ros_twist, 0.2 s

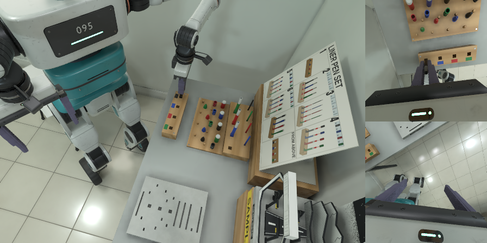R 297 -225 262, 0 0 -100, 0 -100 0, 128. L 288 272 86, 0 0 -100, 57 -82 0, 12. Base. Camera 747 -195 817, -38 41 -83, 66 75 7

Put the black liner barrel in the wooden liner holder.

right_twist: {linear: {x: 0.000, y: 0.000, z: 0.000}, angular: {x: 0.00, y: 0.00, z: 0.00}}
right_gripper: {position: 0.128}
left_twist: {linear: {x: -0.004, y: 0.000, z: -0.031}, angular: {x: 0.00, y: 0.00, z: 0.00}}
left_gripper: {position: 0.000}
cmd_vel: {linear: {x: 0.000, y: 0.000}, angular: {z: 0.00}}
